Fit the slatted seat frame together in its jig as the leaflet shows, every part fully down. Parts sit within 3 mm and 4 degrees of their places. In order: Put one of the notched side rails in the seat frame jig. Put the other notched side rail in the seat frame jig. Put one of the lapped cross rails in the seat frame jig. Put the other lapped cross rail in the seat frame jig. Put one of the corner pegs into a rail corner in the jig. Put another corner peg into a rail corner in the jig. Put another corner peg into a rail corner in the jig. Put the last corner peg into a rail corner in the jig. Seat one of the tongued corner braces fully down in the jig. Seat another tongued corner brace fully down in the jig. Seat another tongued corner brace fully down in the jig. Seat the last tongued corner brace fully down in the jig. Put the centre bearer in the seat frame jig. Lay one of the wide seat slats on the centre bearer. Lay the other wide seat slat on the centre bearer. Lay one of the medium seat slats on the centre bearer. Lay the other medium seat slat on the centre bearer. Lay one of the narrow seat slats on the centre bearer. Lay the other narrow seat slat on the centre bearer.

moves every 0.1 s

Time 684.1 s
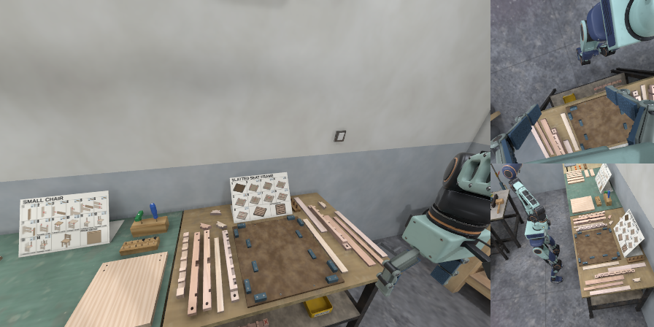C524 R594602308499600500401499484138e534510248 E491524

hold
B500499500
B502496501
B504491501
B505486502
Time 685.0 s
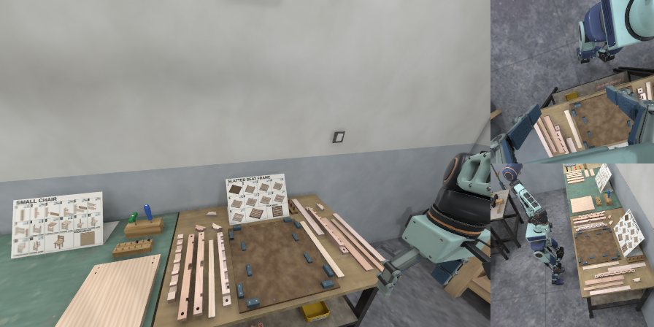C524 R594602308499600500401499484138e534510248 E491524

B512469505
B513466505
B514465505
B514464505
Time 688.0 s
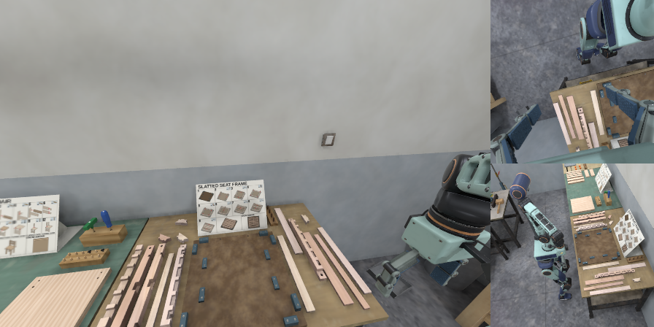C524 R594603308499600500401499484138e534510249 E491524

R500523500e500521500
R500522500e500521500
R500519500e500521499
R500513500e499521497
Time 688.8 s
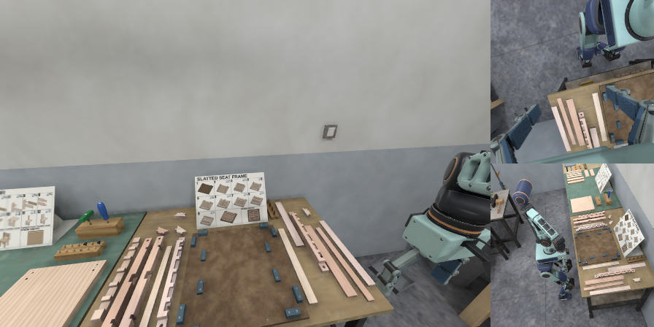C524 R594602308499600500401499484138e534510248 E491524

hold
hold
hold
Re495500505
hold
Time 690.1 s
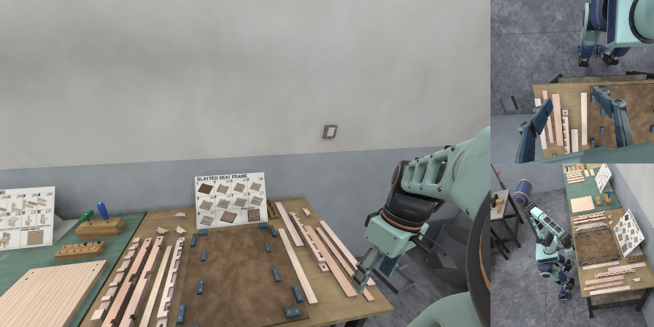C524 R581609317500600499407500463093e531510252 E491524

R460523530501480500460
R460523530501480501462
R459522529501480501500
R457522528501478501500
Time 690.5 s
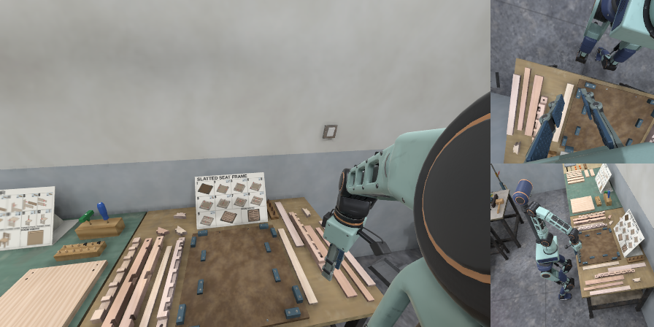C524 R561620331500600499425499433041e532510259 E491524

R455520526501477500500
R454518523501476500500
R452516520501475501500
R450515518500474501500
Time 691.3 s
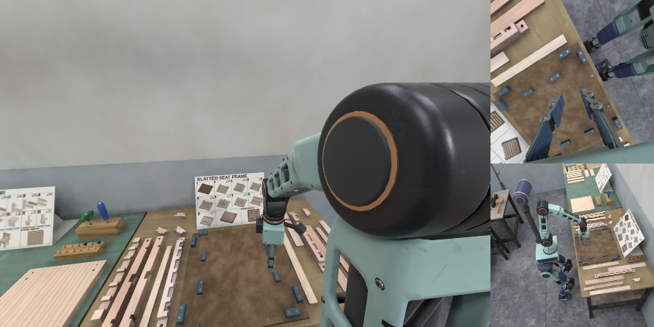C524 R518633346500600499495499400041e528511276 E491524

R447510511501472501500
R447509509500471501500
R446509509500471501500
R446509510501471501500
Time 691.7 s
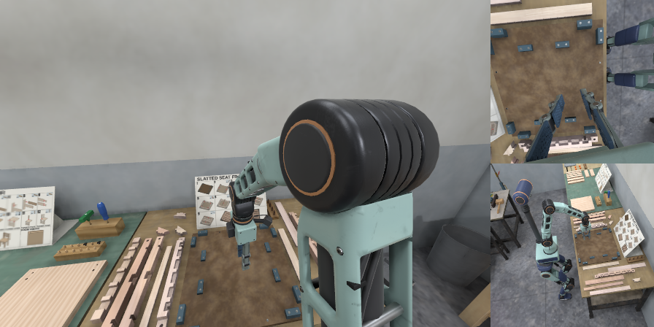C524 R495637350500600499537499407041e523513285 E491524

R447509510501471501500
R447509509501471501500
R446510509500471501500
R447509509500472500500
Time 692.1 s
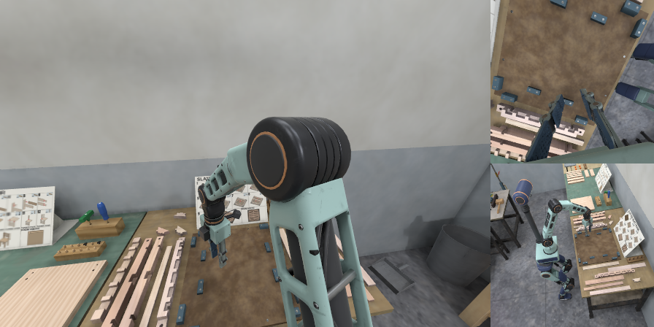C524 R475641353500600499570499428041e515518296 E491524

R447509510501472500500
R448509509501472501500
R447510509500471501500
R447510509500471501500
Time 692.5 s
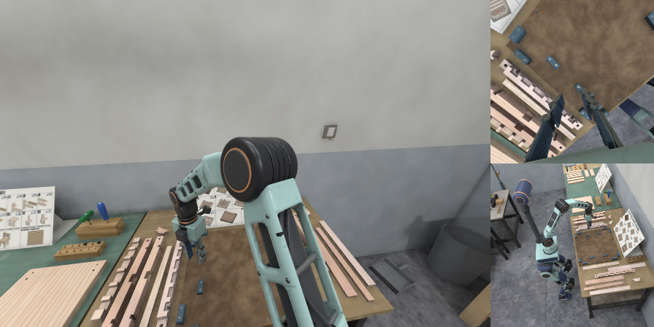C524 R449645357501600499595499469041e505527307 E491524

R447512509501471501500
R448515509501472501500
R454521508501475501500
R464530507501481501500
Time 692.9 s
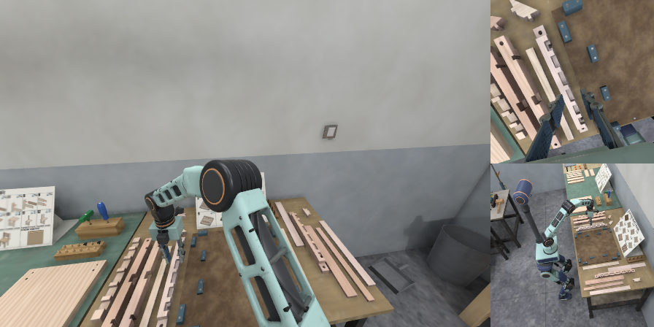C524 R428653361501600499600499509041e494540317 E491524

R476532505501487501500
R488526502501493501500
R497515501
R501506501
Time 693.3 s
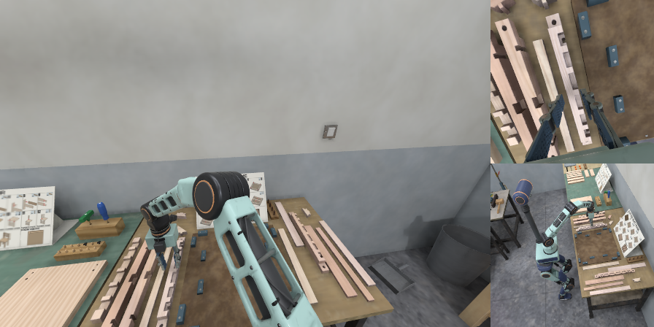C524 R423663362500600500598500518041e488549321 E491524

hold
hold
hold
E502507
E510529
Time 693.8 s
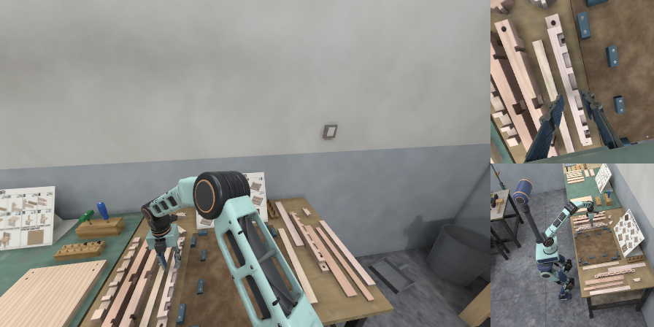C524 R423663362500600500598500517041e488549321 E491524

E521559
E530583
E531588
E524569
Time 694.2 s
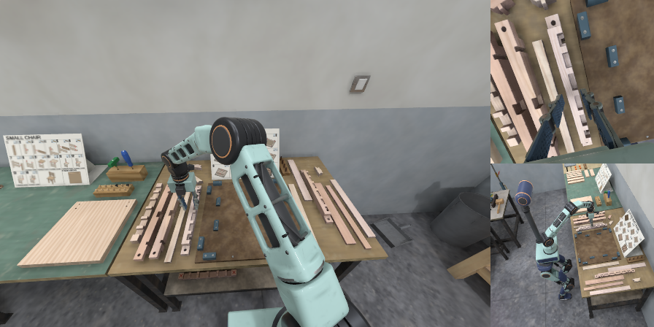C541 R437656371500600500600500507041e498542324 E497541

hold
hold
hold
hold
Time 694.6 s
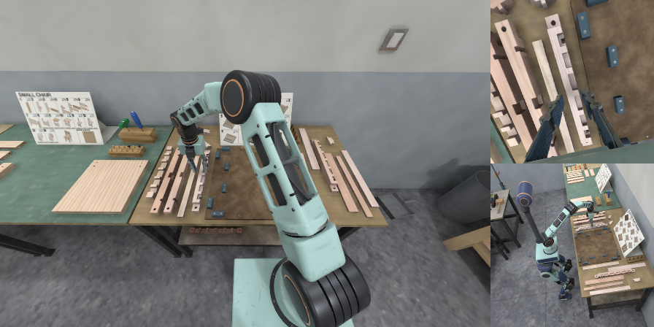C549 R444653375500600500600500503041e502539326 E500549

hold
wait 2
R500507499
R500514498499500500500
R500520498
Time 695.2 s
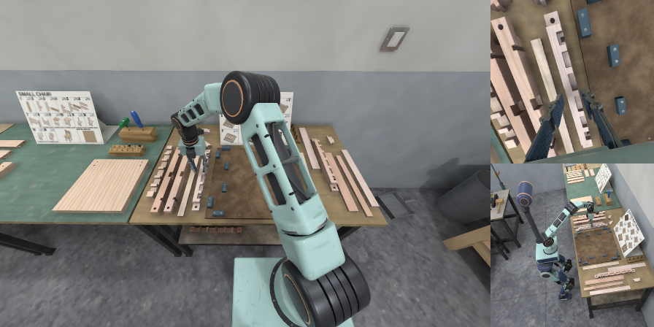C549 R444655375500600500600500503041e502541326 E500549

R500521500
R500516500
R500510500
R500504500
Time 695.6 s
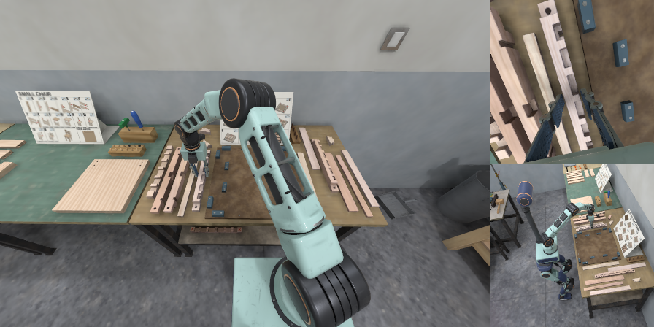C549 R444663374500600499600500503041e500544328 E500549

hold
hold
R500500500500500500482
hold
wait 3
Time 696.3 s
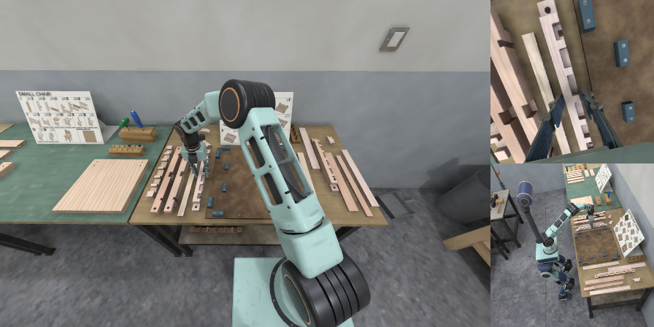C549 R444663374500600499600500503039e500545328 E500549

hold
hold
hold
hold
hold
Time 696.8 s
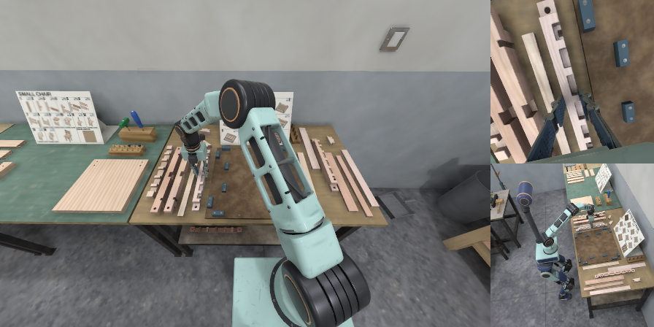C549 R444663374500600499600500503031e500545328 E500549

R500490500
R501478500500501500500
R505462500500504500500
R511455499500509500500
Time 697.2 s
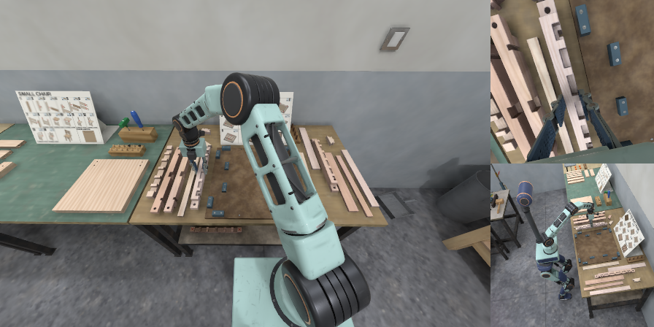C549 R445655374500600500600500500031e503540326 E500549

R523464499500518500500
R535480499500527500500
R541493500499531499500
R540497500499531499500e511484488
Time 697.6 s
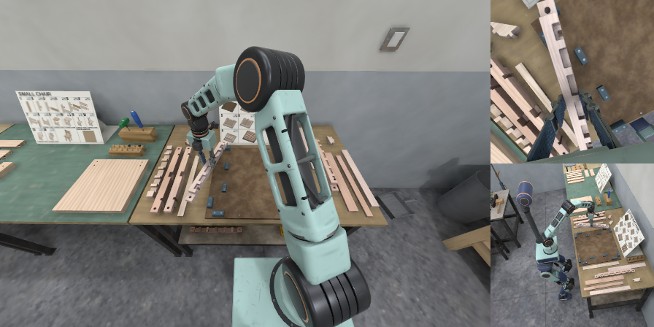C549 R458645374500600500594500465031e510529320 E500549

R541500500500532499500
R540499499500531500500
R540499500500531500500
R541499500500531499500
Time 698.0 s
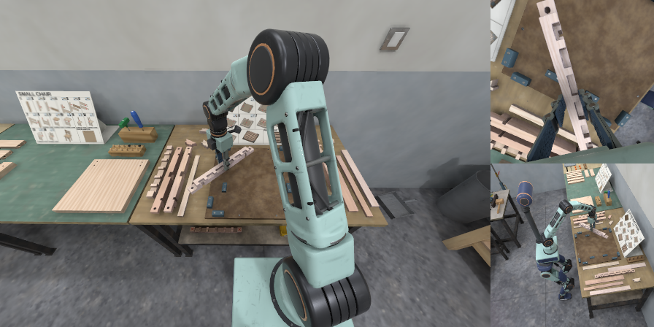C549 R475645374500600500566500425031e515523315 E500549

R541500499500531499500
R540499499500531500500
R541499499500532500500
R540499500500531499500
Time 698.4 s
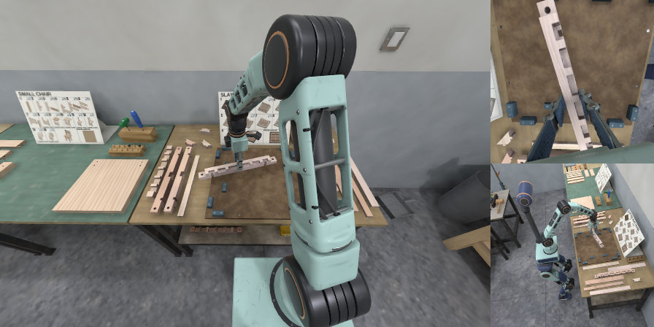C549 R491645374500600500530500404031e520519312 E500549

R540499500500531499500
R540499499500531500500
R541499499500531500500
R541499500500531499500
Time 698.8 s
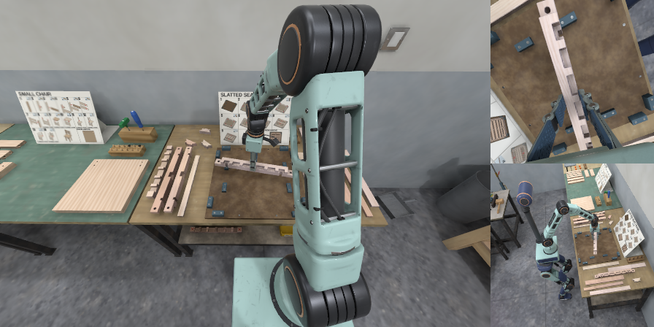C549 R511645375500600500476500403031e524517310 E500549

R540500499500531499500
R541500499500531500500
R540499499500531500500
R540499499500531500500e504500501
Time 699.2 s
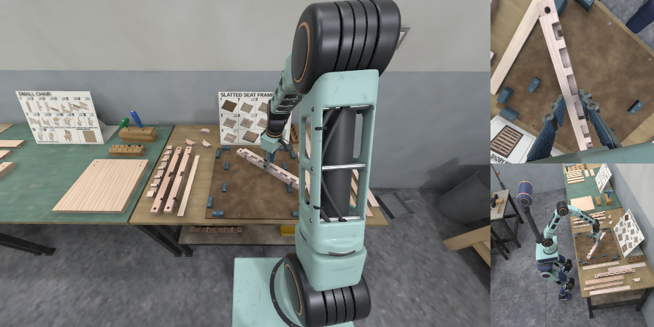C549 R528645375500600500434500425031e528516309 E500549

R540499499500531500500
R541499499500532499500
R542500499500532499500
R540502499500531500500
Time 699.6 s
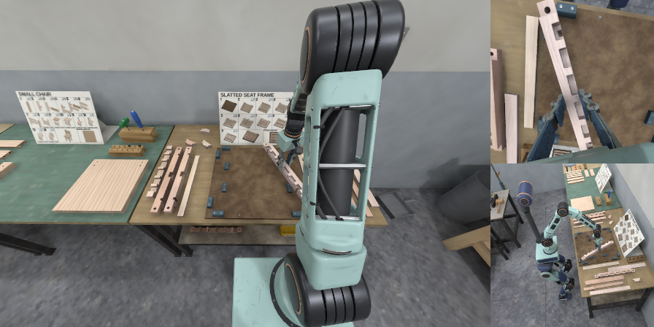C549 R546645374500600500406500465031e530517311 E500549

R536509500501527500500
R530517500501523499500
R518520500500514499500
R506516500500505500500
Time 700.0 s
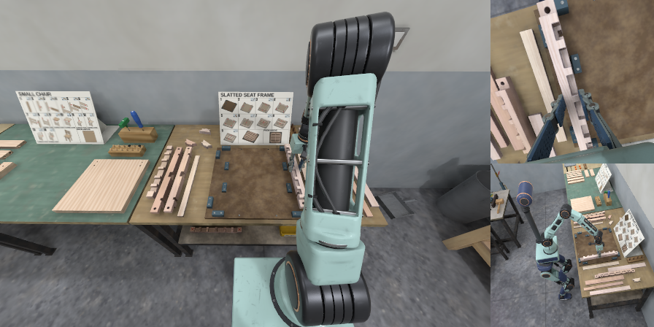C549 R558651375500600500400500498031e534521316 E500549

R501508500
hold
R500499500
hold
R500500500
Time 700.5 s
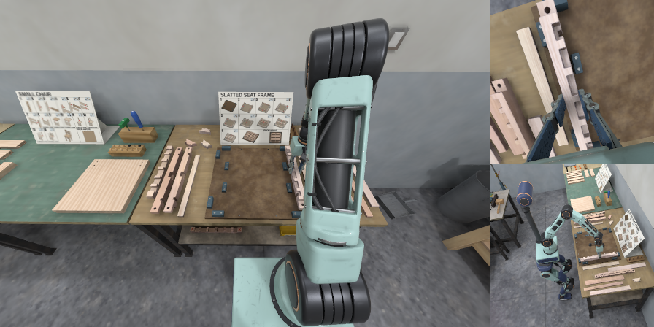C549 R559654375500600500400500499031e534522317 E500549

R499502500
R499505501500501500500
R499506501
R499506500
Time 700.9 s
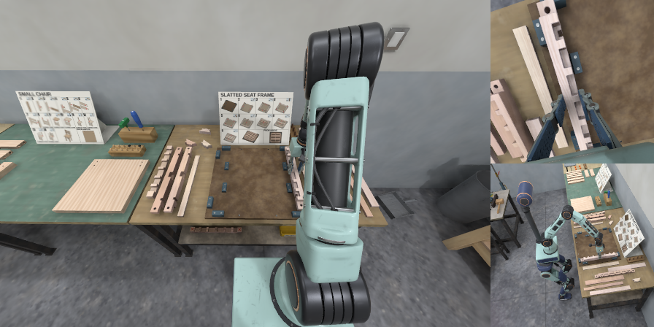C549 R558656375500600500400500500031e534523318 E500549

R500509499
R500512499
R500510500
R500507500
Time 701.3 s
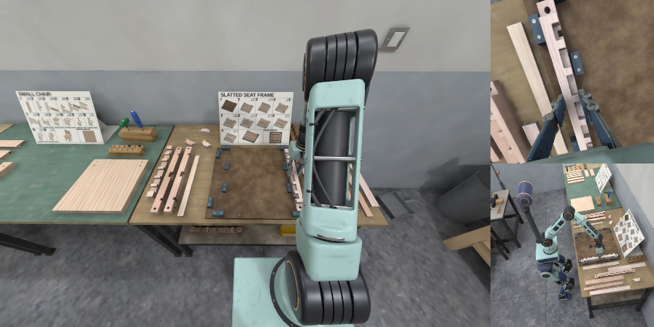C549 R558660375500600500400500500031e535525320 E500549

hold
hold
R500502500500500500510
R500502500500500500508
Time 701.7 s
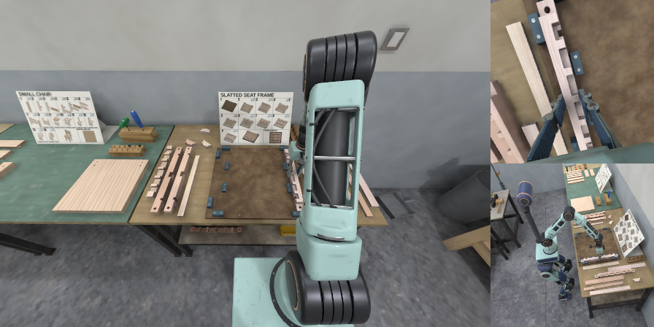C549 R558661375500600500400500500035e535525321 E500549

hold
hold
hold
hold
R500490500
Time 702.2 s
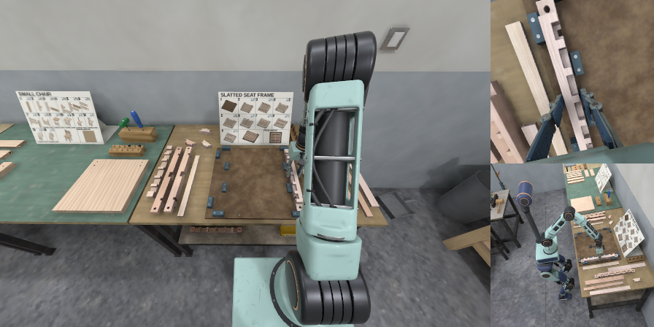C549 R558661375500600500400500500039e535526321 E500549

R502480501
R514473507
R527473515
R539481521
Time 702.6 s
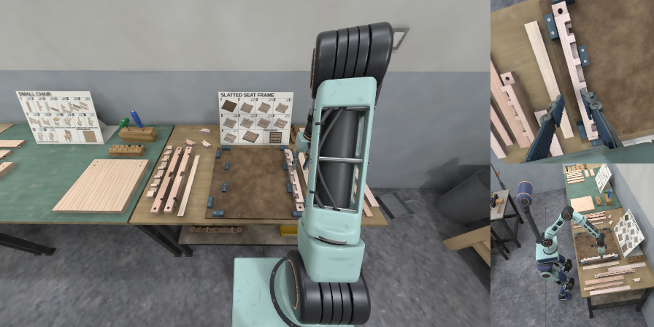C549 R564651378500600500400500500039e537523318 E500549

R545492525
R548499526
R548500526
R547500526e523528519
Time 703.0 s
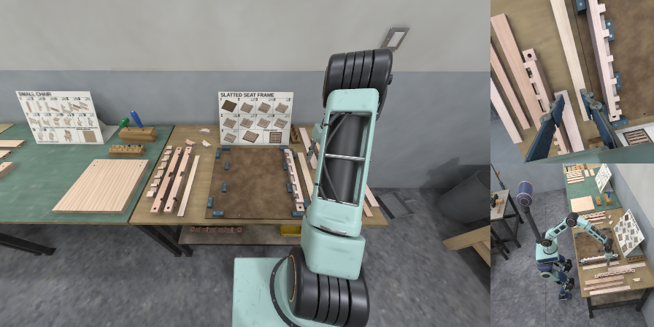C549 R586648391500600499400500500039e547531326 E500549

R548502526
R544506525
R539509521
R526512514
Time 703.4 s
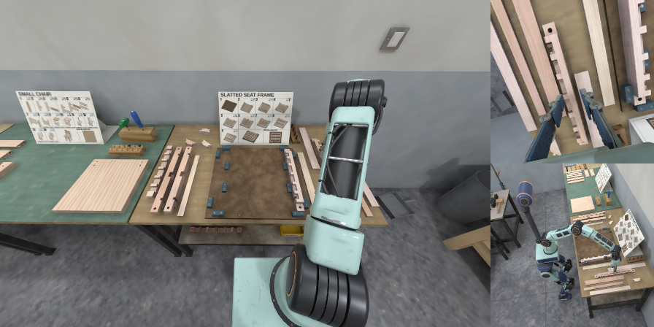C549 R604651401500600499400500500039e559546333 E500549

R513513507
R503508503
hold
hold
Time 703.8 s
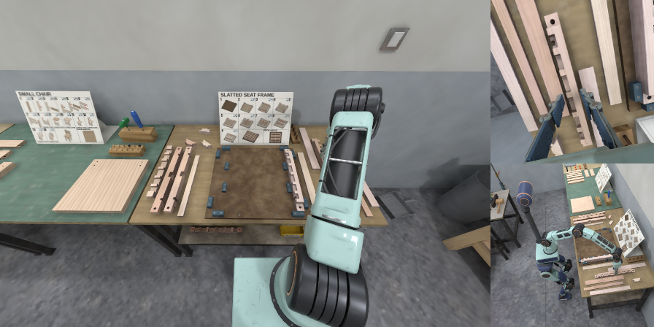C549 R606654402500600500400500499039e561551335 E500549

hold
R500506501
R500513502
R500519501
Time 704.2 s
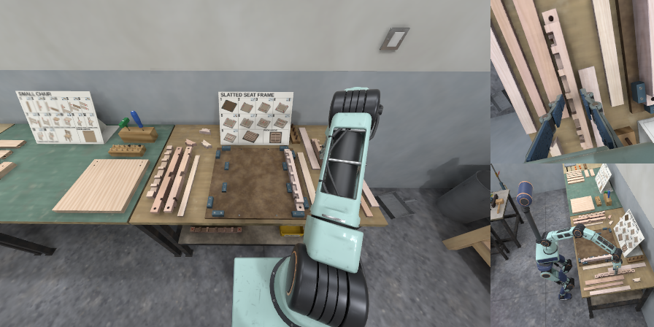C549 R606658403500600500400500499039e561552335 E500549

R500519500
R500515500
R500509501
R500504500
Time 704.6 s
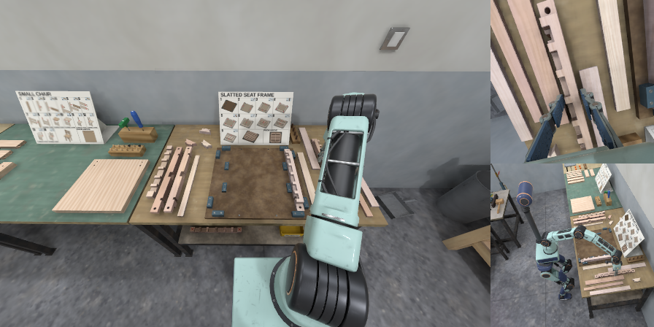C549 R606663403500600500400500500039e562555337 E500549

hold
hold
R500499500500500500483
hold
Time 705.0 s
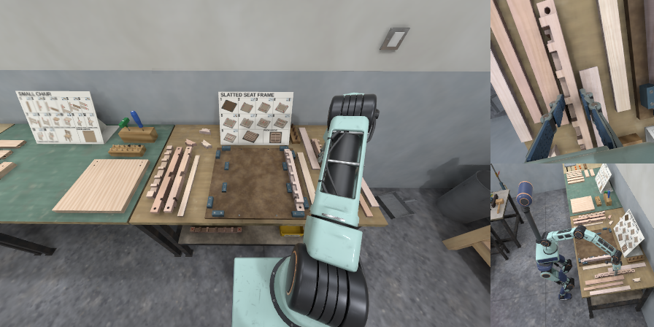C549 R606663403500600500400500500033e562555337 E500549

R500500500
hold
hold
hold
R500491500
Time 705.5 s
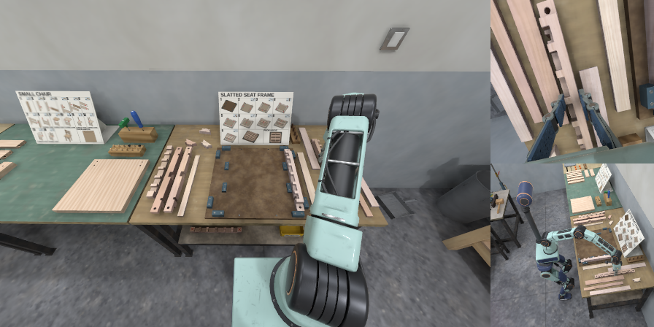C549 R606663403500600500400500500031e562555337 E500549

R498479500
R492464498
R483457495
R469464490
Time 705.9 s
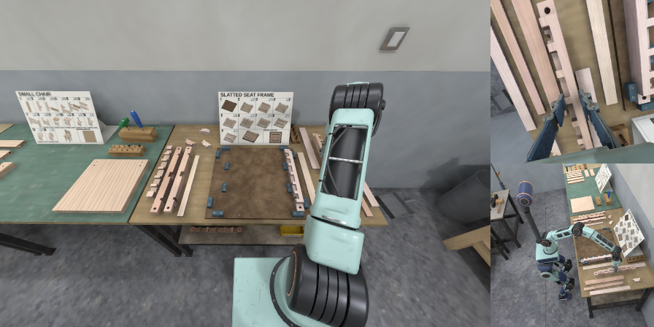C549 R602650402500600501400500499031e558546333 E500549

R457478486
R450490484
R448495484
R448499485e468480488
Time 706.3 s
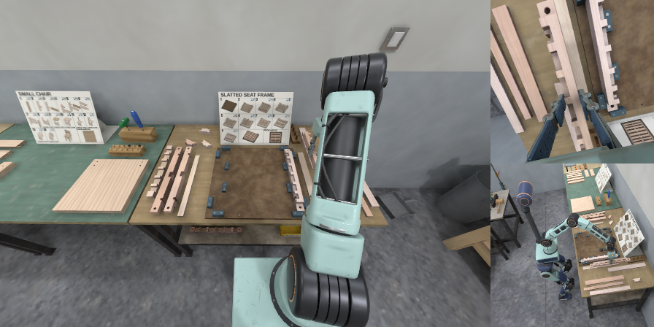C549 R585645395500600501400500500031e546532326 E500549

R448499486
R447499487
R447499488
R446500489
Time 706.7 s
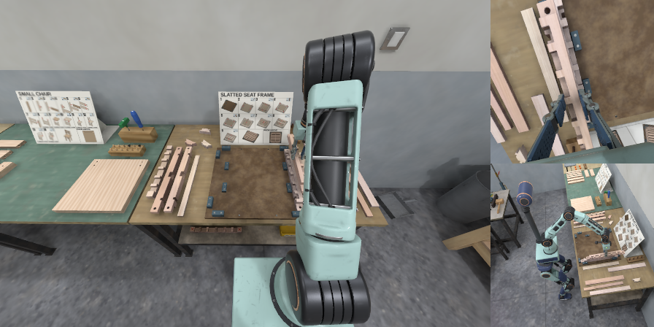C549 R559644389501600500400501500031e533525321 E500549

R446500489
R447499490
R447499491
R446499493
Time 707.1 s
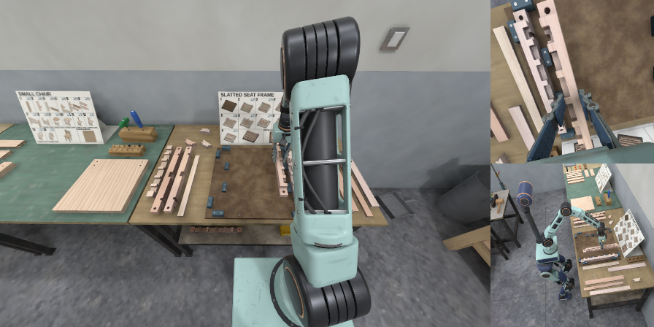C549 R536645384501600500400501500031e523521315 E500549

R446499493
R446499493
R446499493
R446500493
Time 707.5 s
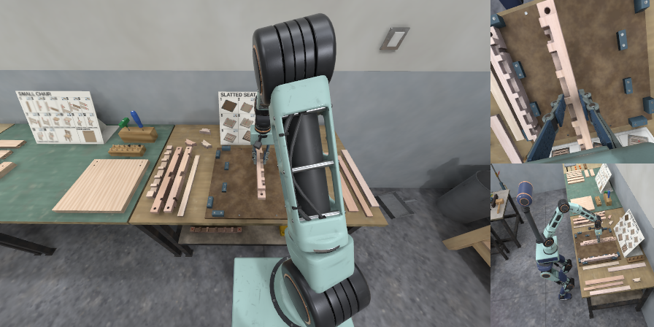C549 R513644380501600500400501500031e514520311 E500549

R446500493
R445499493500500501500e475503493
R446499493
R446500494
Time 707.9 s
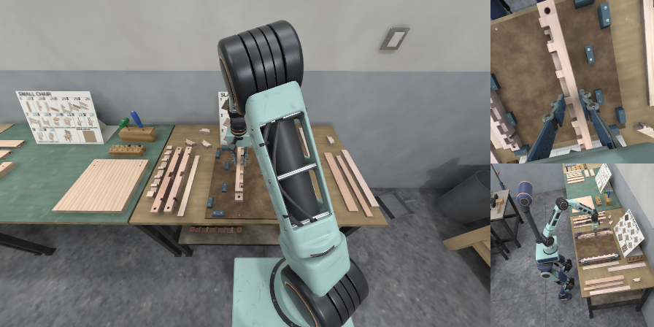C549 R490645377500600500400500500031e503522309 E500549

R447503493
R452510494
R460517495
R476518497
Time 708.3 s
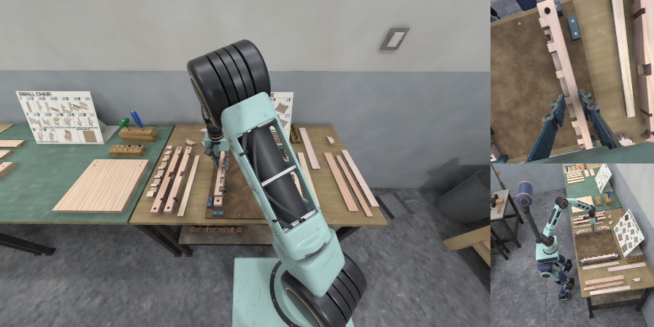C549 R469649374501600500400501500031e493527308 E500549

R490515499
R498508500
hold
hold
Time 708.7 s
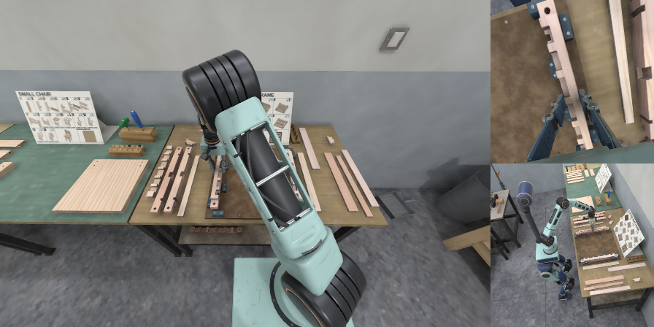C549 R467654374500600500400500500031e492529310 E500549

hold
R501502500
R502505500
R501506500501499500500
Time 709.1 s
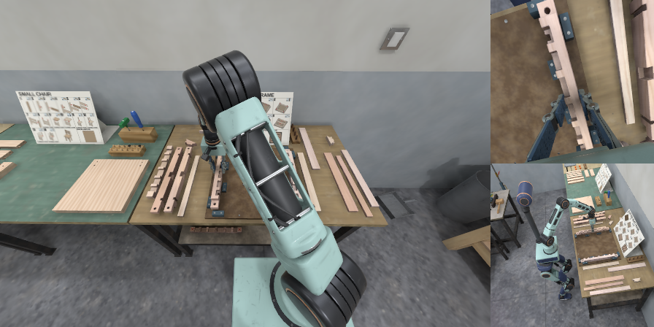C549 R467655374500600500400500500031e492530310 E500549

R500506500
R500509500500500500500
R500512499
R500510500
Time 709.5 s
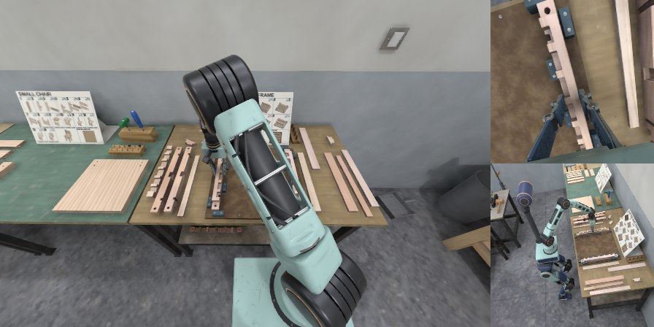C549 R467659374500600500400500499031e491532311 E500549

R500507500
R500503500
hold
hold
R500502500500500500510
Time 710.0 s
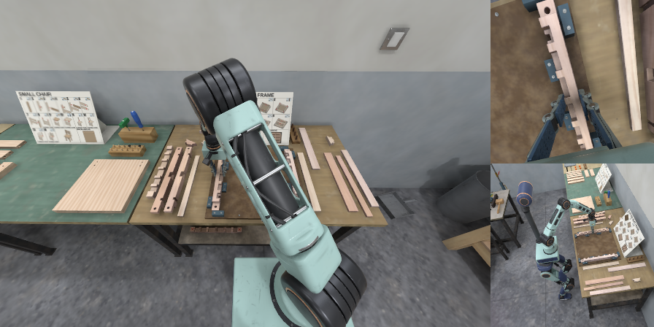C549 R467660374500600500400500499031e490533312 E500549

R500502500500500500508
hold
hold
hold
hold
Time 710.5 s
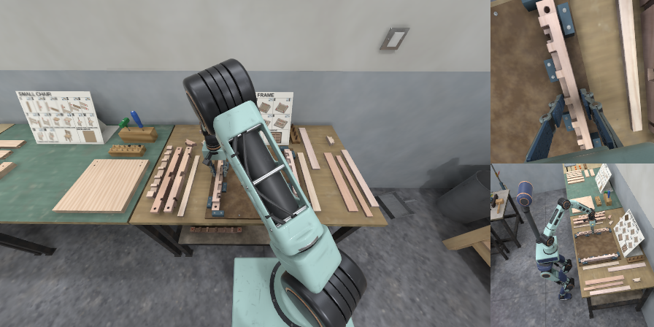C549 R467661374500600500400500499039e490533312 E500549

R500491500
R498481499
R486473495
R472473490
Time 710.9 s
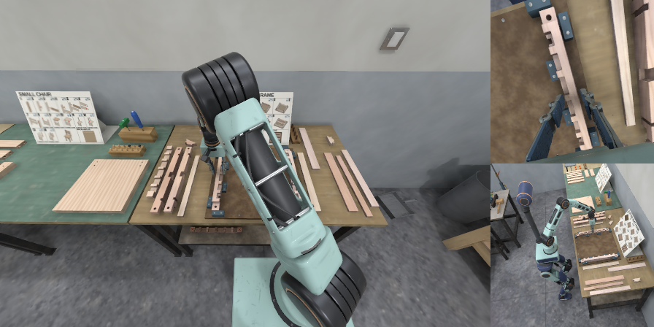C549 R465654373500600500400500499039e491530309 E500549

R458481487
R452492484500500500500
R449498483
R450500483
